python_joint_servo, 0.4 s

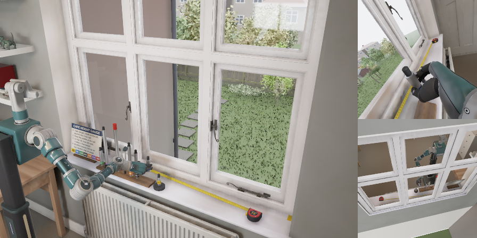R joints -10 49 0 102 -17 -52 147, 541 -495 170, 89 -1 -46, 0 -100 2, 18, tips 15 32 123, 23 64 125, 6 65 125, -10 43 56, -22 42 51. Torso joints 810. Base. Camera -851 -1555 1233, 79 47 -39, 51 -86 -1
arm.servo_j([-0.167, 0.849, -0.002, 1.777, -0.297, -0.907, 2.566])
arm.gripper.move(0.018)
arm.move_thumb(0.015, 0.032, 0.123)
arm.move_index(0.023, 0.064, 0.125)
arm.move_middle(0.006, 0.065, 0.125)
arm.move_ring(-0.010, 0.043, 0.056)
arm.move_little(-0.022, 0.042, 0.051)
torso.move(0.810)
base.move(0.000, 0.000, 0.000)

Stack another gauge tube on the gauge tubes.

arm.servo_j([-0.076, 0.898, -0.015, 1.580, -0.230, -0.763, 2.549])
arm.gripper.move(0.003)
arm.move_thumb(0.017, 0.060, 0.111)
arm.move_index(0.021, 0.050, 0.120)
arm.move_middle(0.005, 0.049, 0.119)
arm.move_ring(-0.011, 0.042, 0.056)
arm.move_little(-0.021, 0.041, 0.051)
